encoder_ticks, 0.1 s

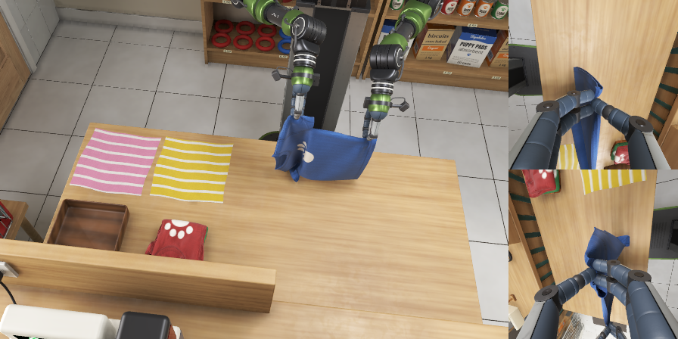R joints -37 -23 133 -35 -63 -140, 393 -90 337, 30 0 -95, -95 1 -30, 0, tips 0 -4 141, 12 8 145, -12 7 144. L joints -24 -27 126 -24 -51 -149, 388 135 272, 22 0 -97, 97 -1 22, 0, tips 0 5 141, 12 -7 144, -12 -6 144. Torso joints 845. Base. Camera 1281 -150 1356, -56 -3 -83, -11 99 4
1630,1783,3562,1650,1330,451,0,0,-4,141,12,8,145,-12,7,144,1773,1741,3484,1770,1463,349,0,0,5,141,12,-7,144,-12,-6,144,845,0,0,2048

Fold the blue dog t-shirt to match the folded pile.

1704,1843,3497,1737,1330,371,0,0,7,135,12,-3,140,-12,-3,139,1801,1797,3416,1808,1459,311,0,0,-7,135,12,4,139,-12,5,139,845,0,0,2048
